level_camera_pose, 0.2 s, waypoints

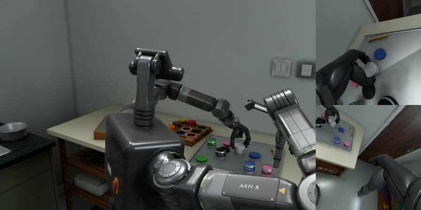R 382 415 783, 0 100 0, 75 0 66, 96, tips 15 -12 123, 21 106 124, 4 106 125, -13 107 122, -28 104 102. L 385 600 1263, 0 100 0, -94 0 -33, 50, tips 15 -14 124, 23 -79 125, 6 -79 125, -10 -41 66, -21 -39 59. Base. Camera 646, 0 29 96, 100 1 0
R596604446500600500575500566096t500500500i500500500m500500500r500500500l500500500 L596650566500600500406500467050t500500500i500500500m500500500r500500500l500500500 B500500500

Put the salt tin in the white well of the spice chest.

L596650566500600500406500467033t500498500i500504500m500505500r500500499l499500500
